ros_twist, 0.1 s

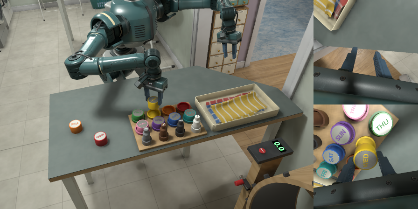R 442 -313 103, 0 -2 -100, -97 -23 0, 50. L 544 158 144, 24 -1 -97, -97 5 -25, 39. Base. Camera 1006 -916 822, -50 55 -67, 75 66 -2

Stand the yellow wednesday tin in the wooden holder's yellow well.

right_twist: {linear: {x: 0.001, y: 0.001, z: -0.015}, angular: {x: 0.00, y: 0.00, z: 0.00}}
right_gripper: {position: 0.044}
left_twist: {linear: {x: 0.000, y: 0.000, z: 0.000}, angular: {x: 0.00, y: 0.00, z: 0.00}}
left_gripper: {position: 0.039}
cmd_vel: {linear: {x: 0.000, y: 0.000}, angular: {z: 0.00}}
